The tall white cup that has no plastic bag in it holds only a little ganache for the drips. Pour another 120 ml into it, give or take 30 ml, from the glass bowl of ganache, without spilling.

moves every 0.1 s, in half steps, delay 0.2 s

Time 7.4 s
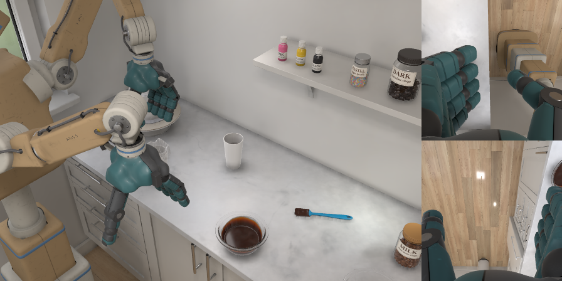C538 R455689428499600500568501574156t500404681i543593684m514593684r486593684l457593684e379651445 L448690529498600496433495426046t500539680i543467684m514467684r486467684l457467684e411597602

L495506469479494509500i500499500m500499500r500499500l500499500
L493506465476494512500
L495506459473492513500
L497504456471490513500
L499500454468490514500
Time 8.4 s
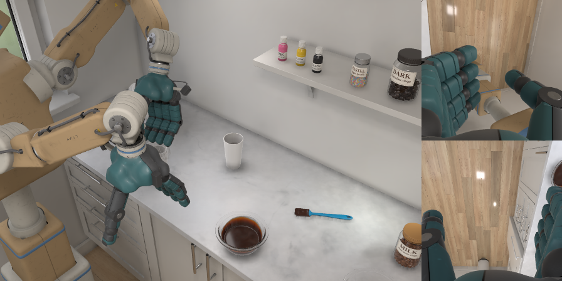C538 R456689428499600500568501574156t500404681i543593684m514593684r486593684l457593684e379651444 L451692505480581445455442432042t500536680i543468683m514468683r486468683l457468683e427619614

L528482461458474524500
L536482467457470525500
L545484476458466527500
L553486485460464528500
L559490494459462529500
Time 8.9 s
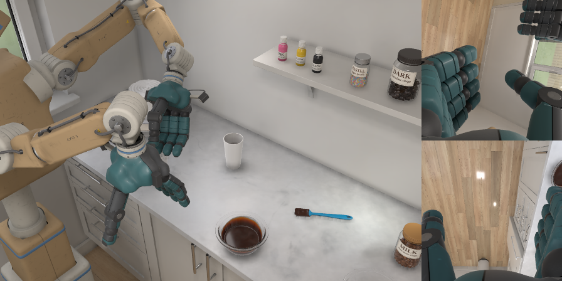C538 R456689428499600500568501574156t500404681i543593684m514593684r486593684l457593684e379651444 L460688493482552417484415450042t500536680i543468683m514468683r486468683l457468683e433636620

L566494501458458537500
L572500510459454542500
L573510519459452552500
L575526530461448561500
L574546541463448567500
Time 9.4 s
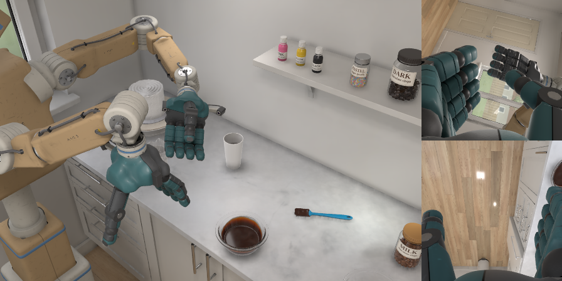C538 R456689428499600500568501574156t500404681i543593684m514593684r486593684l457593684e379651444 L483688491510512401534406492042t500536680i543468683m514468683r486468683l457468683e433669627

L568570552467448572500
L558596557471450578500
L538620560475454581500
L516636556480456582500
L495648548490462575500
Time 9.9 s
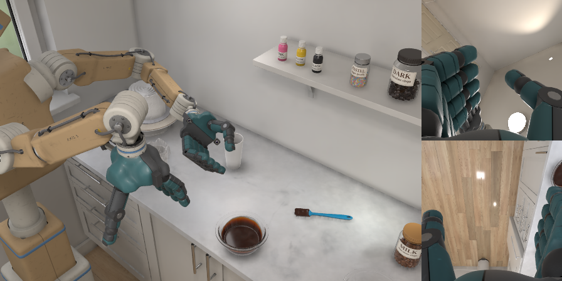C538 R456689428499600500568501574156t500404681i543593684m514593684r486593684l457593684e379651444 L503712503550506414578453542042t500536680i543468683m514468683r486468683l457468683e422701628

L481644533505470558500
L480624517527480534500
L488592503545492510500
L495566496555504496500
L500550497559510491500
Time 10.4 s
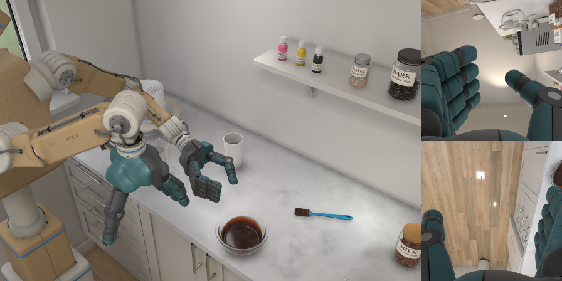C538 R455689428499600500568501574156t500404681i543593684m514593684r486593684l457593684e379651444 L502748510563537432577480560042t500536680i543468683m514468683r486468683l457468683e409722621

L499542502557512490500
L495536504554514490500
L490530503552516493500
L488524503550518497500
L485522504546518499500
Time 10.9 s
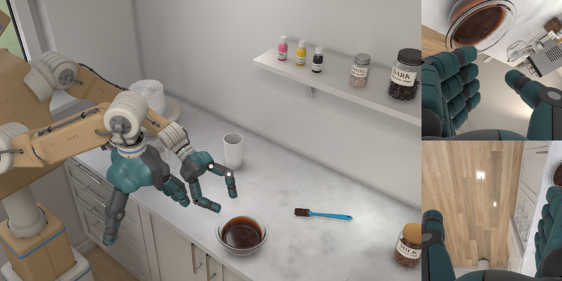C538 R456689428499600500568501574156t500404681i543593684m514593684r486593684l457593684e379651444 L501761510560562450580448531042t500536680i543468683m514468683r486468683l457468683e412731609

L485520504543518499500
L482516504537518500500
L480510503533518502500
L478508503532516504500
L479506502528516503500
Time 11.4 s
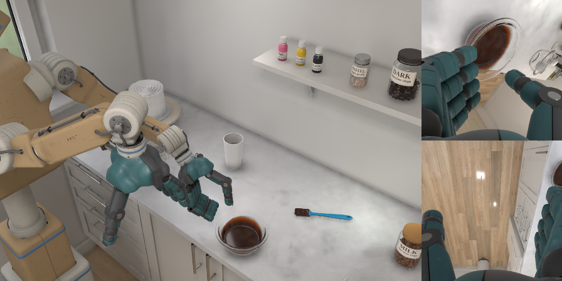C538 R456689428499600500568501574156t500404681i543593684m514593684r486593684l457593684e379651444 L498767512553578467581442495042t500536680i543468683m514468683r486468683l457468683e414736598

L482502501524514505500
L483500503521512505500
L483500503518512503500
L484500501513510502500
L487498501510506503500
